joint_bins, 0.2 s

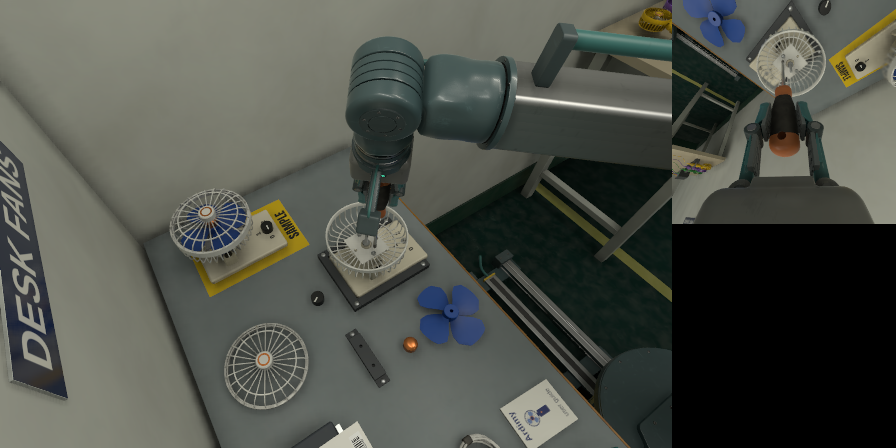R joints -52 96 213 212 -15 -96 92, 631 661 1068, 20 -16 -97, 66 75 1, 32. Torso joints 708. Base. Camera 340 892 1518, 51 -27 -82, -52 -85 -4

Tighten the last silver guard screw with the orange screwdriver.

131 129 117 117 137 147 46 0 128 128 128 128
